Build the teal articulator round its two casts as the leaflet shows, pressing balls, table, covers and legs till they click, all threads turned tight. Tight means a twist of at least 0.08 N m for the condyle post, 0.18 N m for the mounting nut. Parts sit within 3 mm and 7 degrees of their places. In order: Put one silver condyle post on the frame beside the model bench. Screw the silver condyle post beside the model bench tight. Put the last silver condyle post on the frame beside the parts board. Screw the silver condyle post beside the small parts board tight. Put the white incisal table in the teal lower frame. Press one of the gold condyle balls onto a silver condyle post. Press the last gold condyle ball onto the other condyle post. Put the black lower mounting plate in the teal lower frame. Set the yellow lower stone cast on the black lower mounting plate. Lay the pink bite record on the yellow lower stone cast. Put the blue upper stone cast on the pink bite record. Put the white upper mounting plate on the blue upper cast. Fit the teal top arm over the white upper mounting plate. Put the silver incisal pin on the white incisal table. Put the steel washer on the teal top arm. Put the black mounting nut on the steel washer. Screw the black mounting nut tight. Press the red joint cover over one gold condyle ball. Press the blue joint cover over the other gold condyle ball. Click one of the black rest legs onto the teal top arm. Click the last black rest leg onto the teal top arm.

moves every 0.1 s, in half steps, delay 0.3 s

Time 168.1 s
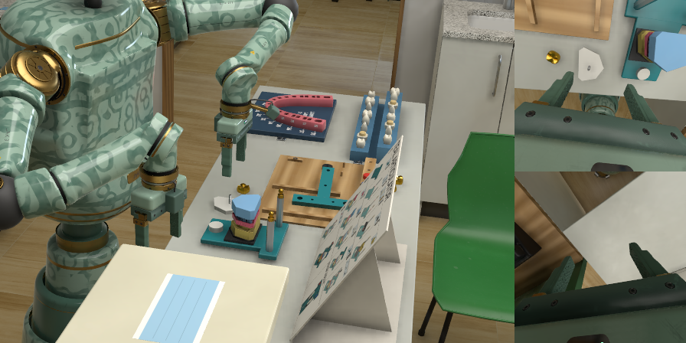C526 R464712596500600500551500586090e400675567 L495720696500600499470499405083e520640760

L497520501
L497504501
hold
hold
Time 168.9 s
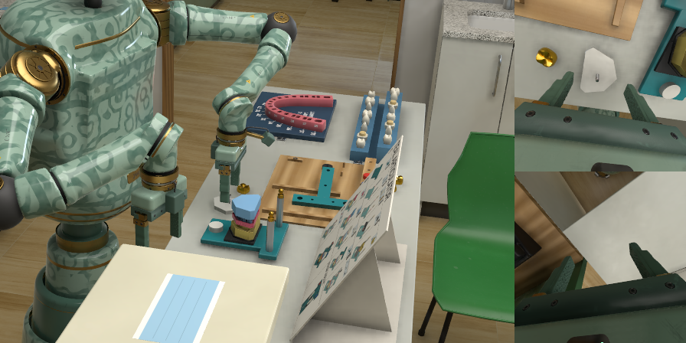C526 R464712596500600500550500586090e400675567 L494737700500600499477499403083e520655763

L500522500
L500506500500500500500
hold
hold
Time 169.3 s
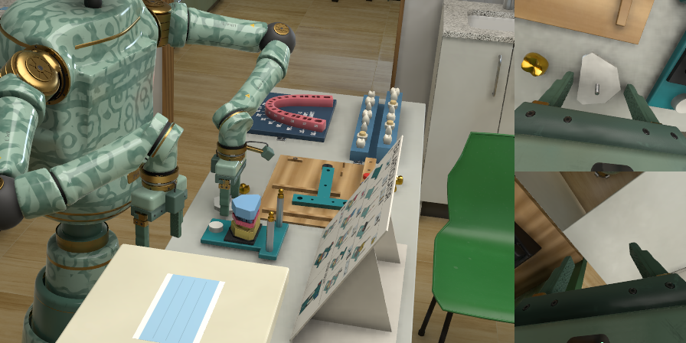C526 R464712596500600500550500586090e400675567 L494745700500600500477499403083e519661762

L500498500500500500460
L500500500500500500460
L500500500500500500460
L497500501500500500490
L497500501500500500490
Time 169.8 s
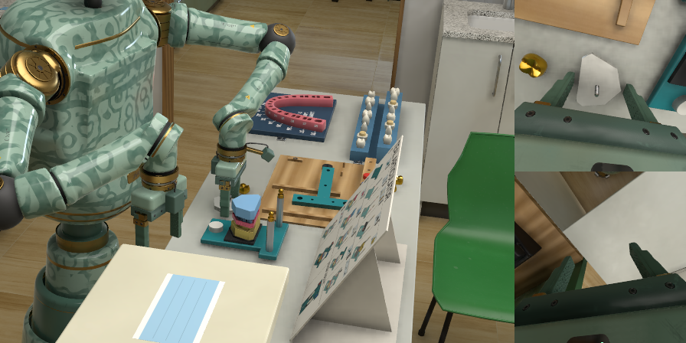C526 R464712596500600500550500586090e400675567 L494745700499600500477500403066e519661762

L500500500500500500490
hold
hold
hold
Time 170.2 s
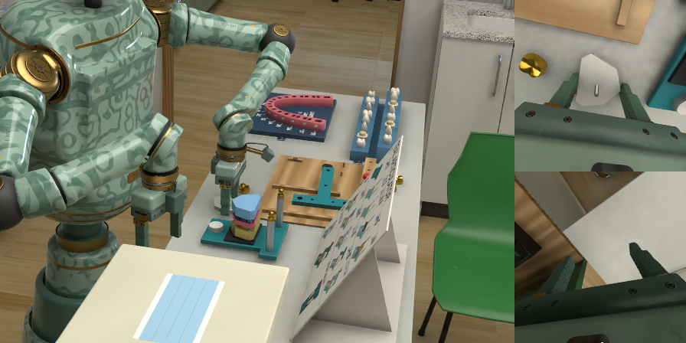C526 R464712596500600500550500586090e400675567 L494745700499600500477500403065e519661762

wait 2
L499494502
L500482500500506500500
L500452494500532500500
L501424485500562500500
L506408466500584500500
L512406445500596500500
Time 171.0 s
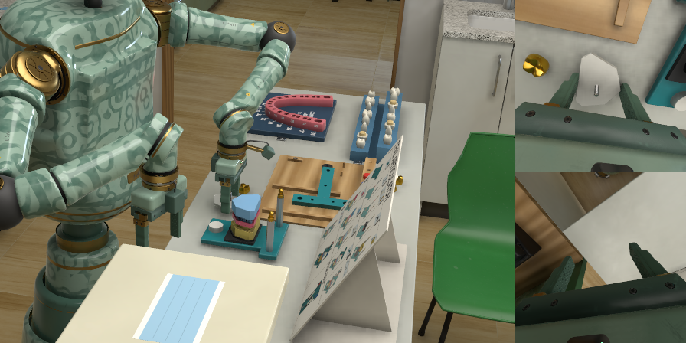C526 R464712596500600500550500586090e400675567 L494741699499600500467499406065e520658762

L517424421500600500500
L522446401501600498500e500490419
L525466392501598498500e497512411
L525482394500594500500
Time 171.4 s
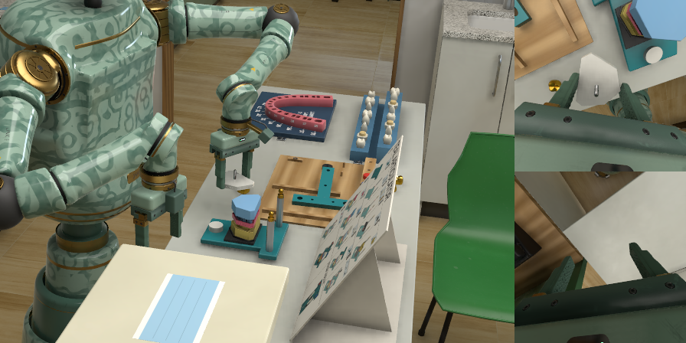C526 R464712596500600500550500586090e400675567 L496723691499600500419499441065e520648758

L519500420498572499500
L512514451498546499500
L506512479498522499500
L502506494
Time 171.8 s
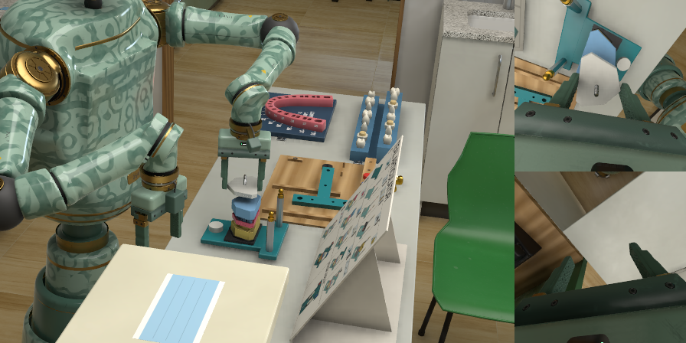C526 R464712596500600500550500586090e400675567 L501717668499600501400499508065e520649739

hold
hold
hold
L499504502498502499500
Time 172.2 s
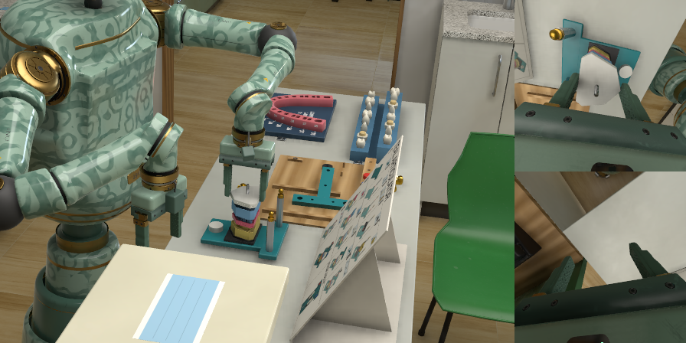C526 R464712596500600500550500586090e400675567 L503719663499600501402499522065e518653733

L497508501
L498510499
L500510500
L500510500
L499510502
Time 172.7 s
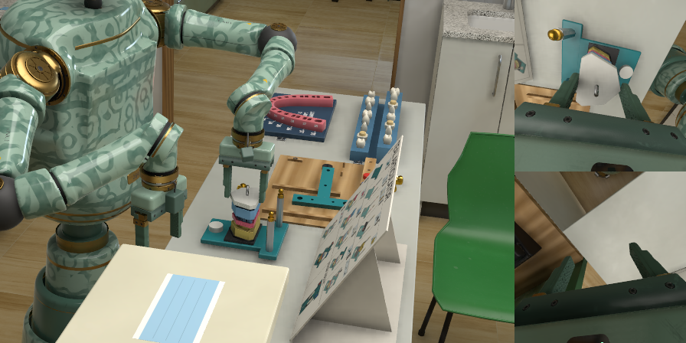C526 R464712596500600500550500586090e400675567 L502720664499600500403499523065e519653734

hold
L500498500
hold
hold
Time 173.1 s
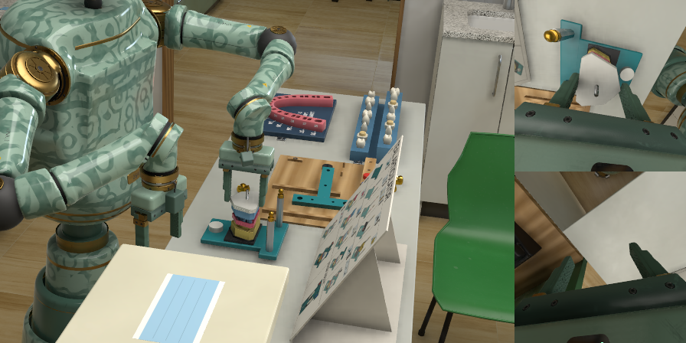C526 R464712596500600500550500586090e400675567 L502722663499600500403500523065e518655734

hold
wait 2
L497500501500500500510
hold
hold
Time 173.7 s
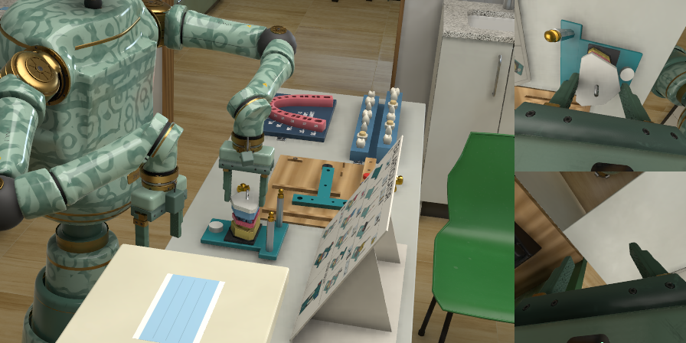C526 R464712596500600500550500586090e400675567 L503722663499600500403499523065e518655734

hold
L500498500500500500506
hold
hold
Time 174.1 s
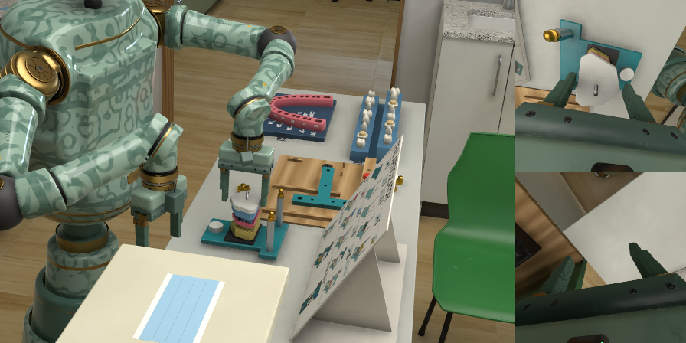C526 R464712596500600500550500586090e400675567 L502722663499600500403499523075e518655734

hold
L499466502
L505436508500500500464
L539448538
L577476574
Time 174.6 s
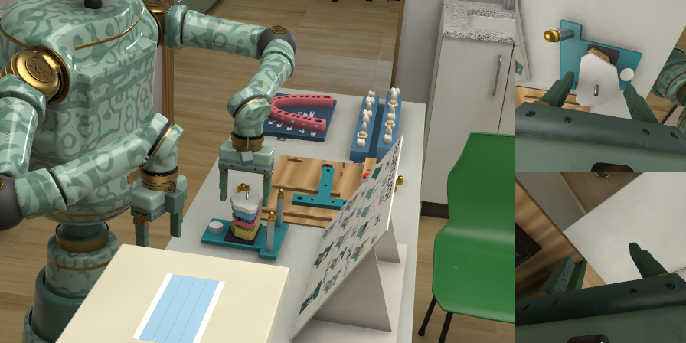C526 R464712596500600500550500586090e400675567 L502722663499600500403499523081e518655734

L597496594500502500500
L600504597
L597510594
L595514593501502498500
